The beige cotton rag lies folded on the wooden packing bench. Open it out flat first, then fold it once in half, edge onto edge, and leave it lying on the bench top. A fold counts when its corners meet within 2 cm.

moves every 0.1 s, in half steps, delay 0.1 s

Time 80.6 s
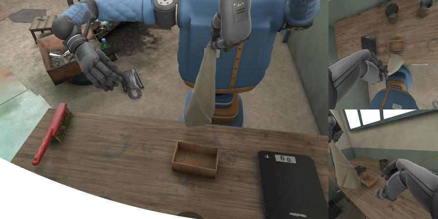C545 R458610397571570496511483402042t517518623i526576624m506576625r485576621e416599498 L528577386481576562465436569000t516460624i524448625m506454624r487452621e588553417

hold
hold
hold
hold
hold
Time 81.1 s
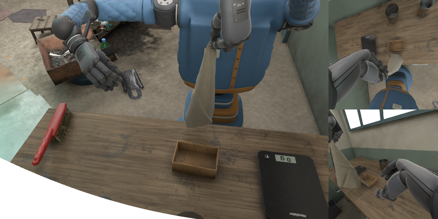C545 R458610397571570496511483402042t517518623i526576624m506576625r485576621e416599498 L528577386481576562465436569000t516460624i524448625m506454624r487452621e588553417

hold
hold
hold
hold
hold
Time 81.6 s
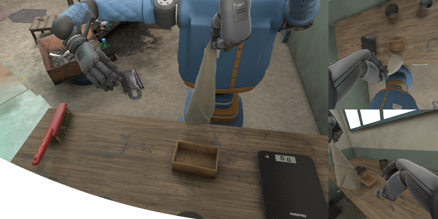C545 R458610397571570496511483402042t517518623i526576624m506576625r485576621e416599498 L528577386481576562465436569000t516460624i524448625m506454624r487452621e588553417

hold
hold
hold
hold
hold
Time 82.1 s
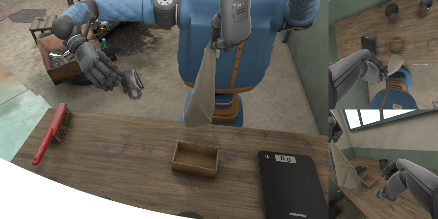C545 R458610397571570496511483402042t517518623i526576624m506576625r485576621e416599498 L528577386481576562465436569000t516460624i524448625m506454624r487452621e588553417

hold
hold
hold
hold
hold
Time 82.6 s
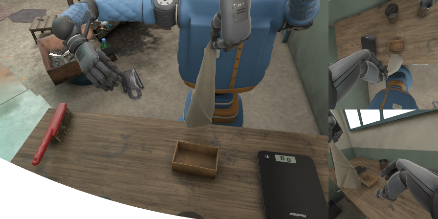C545 R458610397571570496511483402042t517518623i526576624m506576625r485576621e416599498 L528577386481576562465436569000t516460624i524448625m506454624r487452621e588553417

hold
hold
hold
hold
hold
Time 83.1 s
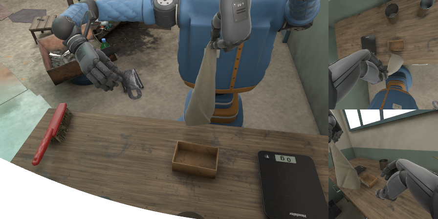C545 R458610397571570496511483402042t517518623i526576624m506576625r485576621e416599498 L528577386481576562465436569000t516460624i524448625m506454624r487452621e588553417

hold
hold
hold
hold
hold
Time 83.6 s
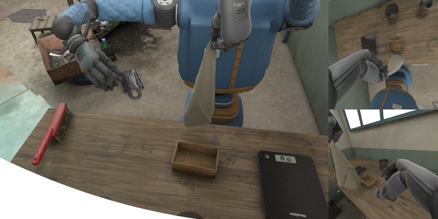C545 R458610397571570496511483402042t517518623i526576624m506576625r485576621e416599498 L528577386481576562465436569000t516460624i524448625m506454624r487452621e588553417

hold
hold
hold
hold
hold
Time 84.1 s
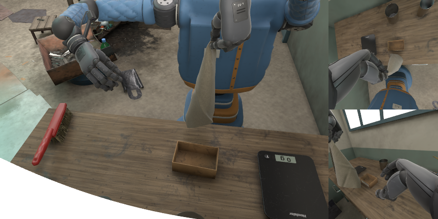C545 R458610397571570496511483402042t517518623i526576624m506576625r485576621e416599498 L528577386481576562465436569000t516460624i524448625m506454624r487452621e588553417

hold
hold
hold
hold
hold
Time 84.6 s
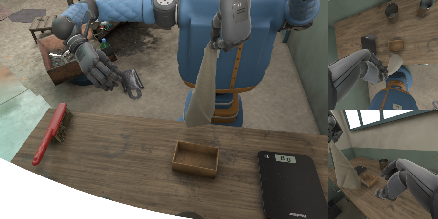C545 R458610397571570496511483402042t517518623i526576624m506576625r485576621e416599498 L528577386481576562465436569000t516460624i524448625m506454624r487452621e588553417

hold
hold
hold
R513500503501504496500t500503500i500498500m500497500r500497500 L501498504501486502500
R524502504502508491500t500504500i500496500m500496500r500496500 L499496502503470503500
R533504505503510489500t500502500i500499500m500499500 L499492502503464503500
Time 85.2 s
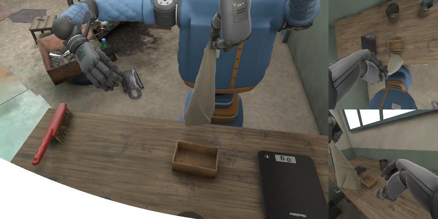C545 R459610397572569495510483402041t517518623i526576624m506576625r485576621e416599498 L528577386478576561463436567000t516460624i524448625m506454624r487452621e589552417

R535506505504510486500t500508499i500496500m500498500 L497494503503466503500
R537510504504510484500t500501500i500500501m500499500 L497494503503466503500
R538510504504512484500t500507499i500496500m500497500 L497494503502464501500e503506495
R539508506504512486500t500498500i500499500m500499500 L497492503501464502500
R539506506504512486500 L495494504501466504500
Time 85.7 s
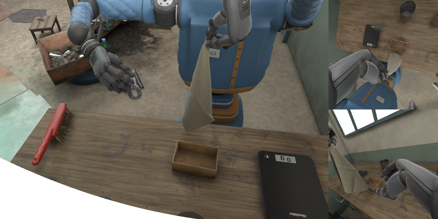C545 R469613397580559490498486401031t517524623i526572625m506572625r485572621e416599502 L525576385457574552445433549000t516460624i524448625m506454624r487452621e592552416

R539506506504512484500t500496501i500501500 L497492505503466503500
R538510504504512486500 L497494503503466503500
R538510504504512486500 L495494504501466504500
R538508504504512486500 L495492504501464502500
R539508506504512486500 L495492505501464502500
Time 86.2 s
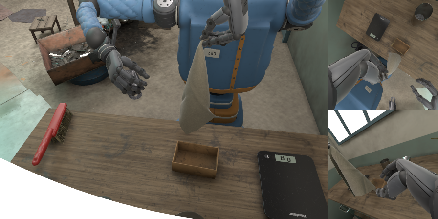C545 R479616398586548483485492402033t517522624i526572625m506571625r485572621e416598504 L523575385440572536434430528000t516460624i524448625m506454624r487452621e595550416

R539508506502510485500 L495494505501466504500e507500496
R537508504503510487500 L495494504501466504500e506506492
R534508503504510486500 L495494504501464504500
R530506504503510489500 L493492504501464504500
R526502503502508491500 L495492505501468502500
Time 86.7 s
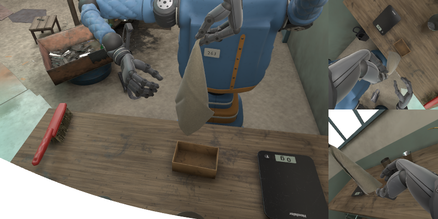C545 R489618398589537475474498403033t517522624i526572625m506571625r485572621e416599502 L520573384430570514430429503000t516460624i524448625m506454624r487452621e598549416

R515498502 L497496505501480502500
L501498502
hold
hold
hold
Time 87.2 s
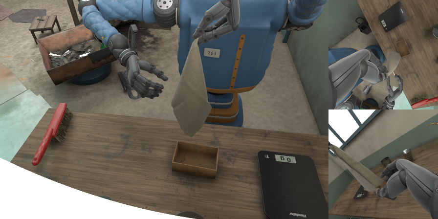C545 R492619398590534472471500404033t517522624i526572625m506571625r485572621e416600501 L519572384427568503432428492000t516460624i524448625m506454624r487452621e598548417

hold
hold
hold
hold
hold
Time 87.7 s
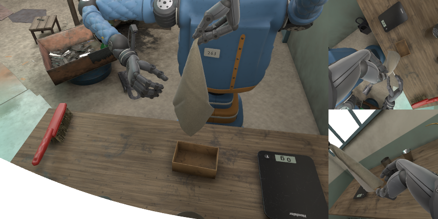C545 R492619398590534472471500404033t517522624i526572625m506571625r485572621e416600501 L519572384427569503431428492000t516460624i524448625m506454624r487452621e598548417

hold
hold
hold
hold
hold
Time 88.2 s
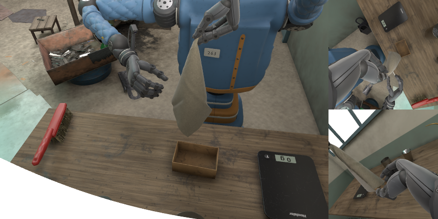C545 R492619398590534472471500404033t517522624i526572625m506571625r485572621e416600501 L519573384427569503431428492000t516460624i524448625m506454624r487452621e598548417

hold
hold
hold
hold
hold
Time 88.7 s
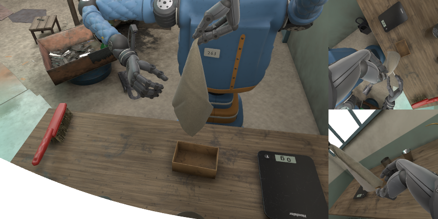C545 R492619398590534472471500404033t517522624i526572625m506571625r485572621e416600501 L519572384427569503431428492000t516460624i524448625m506454624r487452621e598548417

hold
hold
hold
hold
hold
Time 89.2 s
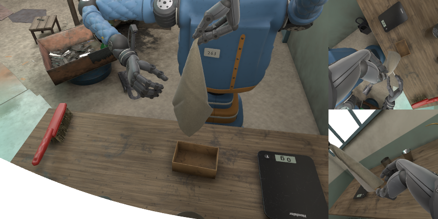C545 R492619398590534472471500404033t517522624i526572625m506571625r485572621e416600501 L519572384427569503431428492000t516460624i524448625m506454624r487452621e598548417

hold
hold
R507504494502504499500t500502500r500497500 L502496493500496500500
R510508483502508499500t500507499i500497500m500498500 L502496485500492500500
R511510474500514500500t500503500i500498500r500498500 L500498479500492500500
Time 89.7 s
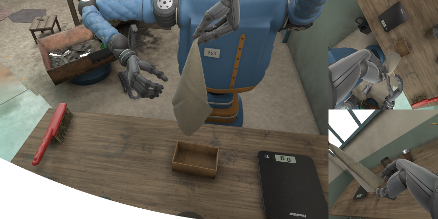C545 R492619398590534471470500405033t517522624i526572625m506571625r485572621e416600500 L518572384427569502432428492000t516460624i524448625m506454624r487452621e598548417

R514512467500518500500t500505499i500497500r500499500 L498496480498490501500
R514514463500520500500t501511498i500494499m500497499 L499496482498490501500
R513514459498522501500t500499500i500499500m500499500e506530440 L499496482500490500500
R514514461500520500500 L498496480500492500500
R512508468500518500500 L500496479500492500500
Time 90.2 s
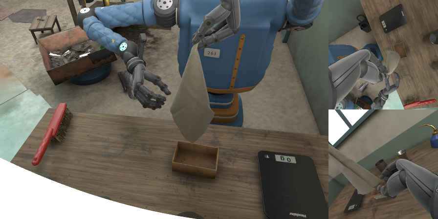C545 R495624387584534457454500411019t518532622i525566624m506568624r485569621e416607489 L517572377427569496432428486000t516460624i524448625m506454624r487452621e592551417

R510508476500514500500 L501496481498490501500
R508506485500510500500 L500496485498490501500
R506500492 L502496493
hold
hold
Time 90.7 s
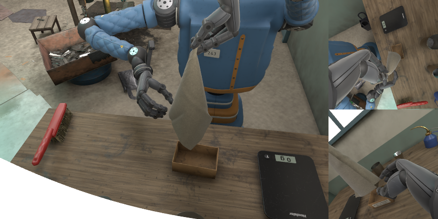C545 R496626380579534448445501417027t517525623i525568625m506569624r485569621e417612480 L516571372428569490434428481000t516460624i524448625m506454624r487452621e585553419

hold
hold
hold
hold
hold
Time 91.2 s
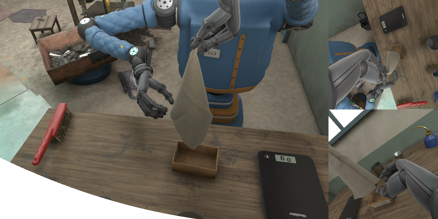C545 R496626380579534448445501417027t517525623i525568625m506569624r485569621e417612480 L516571372428569490434428481000t516460624i524448625m506454624r487452621e585553419

hold
hold
hold
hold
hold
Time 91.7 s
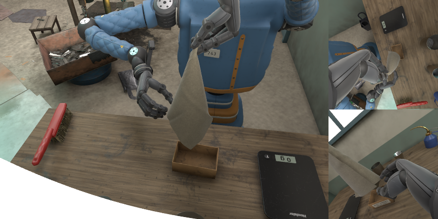C545 R496626380579534448445501417027t517525623i525568625m506569624r485569621e417612480 L516571372428569490434428481000t516460624i524448625m506454624r487452621e585553419

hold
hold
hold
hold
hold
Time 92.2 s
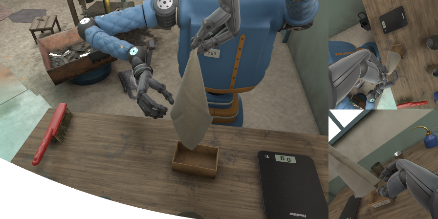C545 R496626380579534448445501417027t517525623i525568625m506569624r485569621e417612480 L516571372428569490434428481000t516460624i524448625m506454624r487452621e585553419

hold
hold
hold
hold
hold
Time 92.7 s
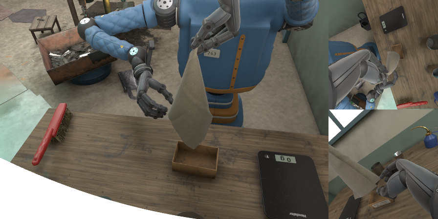C545 R496626380579534448445501417027t517525623i525568625m506569624r485569621e417612480 L516571372428569490434428481000t516460624i524448625m506454624r487452621e585553419

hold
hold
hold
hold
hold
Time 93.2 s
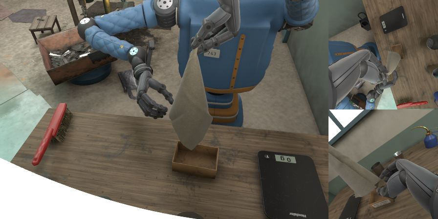C545 R496626380579534448445501417027t517525623i525568625m506569624r485569621e417612480 L516571372428569490434428481000t516460624i524448625m506454624r487452621e585553419

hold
R513496503
R524494504499502502500
R528494504
R530494504
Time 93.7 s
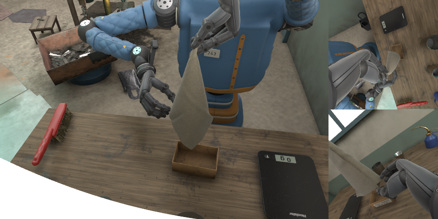C545 R499626381578534447444500417027t517525623i525568625m506569624r485569621e418613478 L516571372428569490434428481000t516460624i524448625m506454624r487452621e585553419

R528494503
R526492503
R516494504
hold
hold
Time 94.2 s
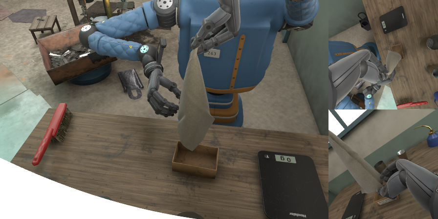C545 R505625381578534447444500417027t517525623i525568625m506569624r485569621e420616472 L516571372428569490434428481000t516460624i524448625m506454624r487452621e585553419

R502498501
hold
hold
hold
hold
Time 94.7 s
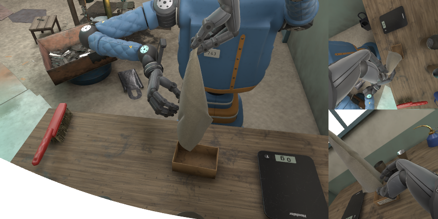C545 R505625381578534447444500417027t517525623i525568625m506569624r485569621e420616472 L516571372428569490434428481000t516460624i524448625m506454624r487452621e585553419

hold
hold
hold
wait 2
R504496501t500503500i500497500m500497500r500497500
R504496501500498500500t500504500i500495500m500495500r500495500
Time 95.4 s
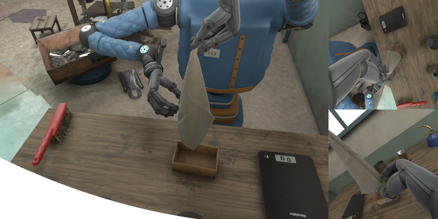C545 R505625381578534447444500417027t517525623i525568625m506569624r485569621e420616472 L516571372428569490434428481000t516460624i524448625m506454624r487452621e585553419

Rt500504500m500495500
Rt500504500i500495500m500495500r500495500
R504498501t500504500i500495500m500495500r500495500
Ri500495500m500495500r500495500
R504498501t500504500i500495500m500495500r500495500
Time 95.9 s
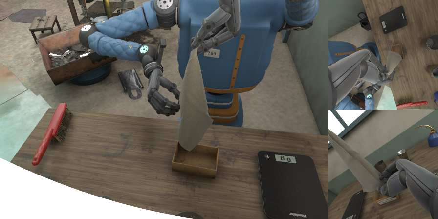C545 R505625381578534448445500417014t517531623i525562625m506562625r486562621e420616472 L516571372428569490434428481000t516460624i524448625m506454624r487452621e585553419

Rt500504500i500495500m500495500r500495500
Rt500504500i499495500m500495500r500495500
Rt500504500i499494500m500495500r500495500
Rt500504500i499494500m500495500r500495500
Rt500504500i499494499m500495500r500495500
